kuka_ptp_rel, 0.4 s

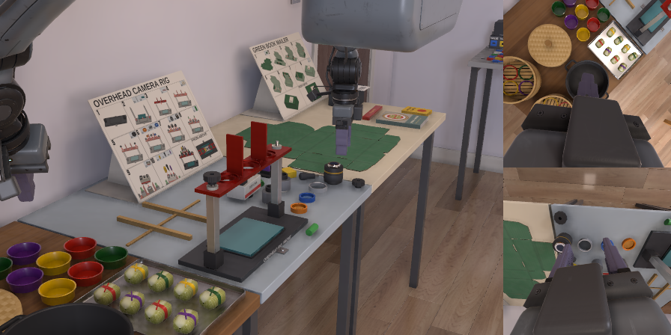R joints 76 84 -128 102 -40 -12 -91, 258 -526 923, -1 -4 -100, -24 97 -3, 58. L joints 42 100 -70 116 -35 16 55, 376 421 1118, 33 -46 -83, -81 -59 0, 0. Torso joints 620. Base. Camera -333 1011 1480, 46 -81 -35, -87 -49 0

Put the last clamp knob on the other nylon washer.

R: PTP_REL {A1 -18.45, A2 -7.89, A3 5.03, A4 -21.01, A5 14.02, A6 13.46, A7 -6.36}
L: GRIP(0.3)
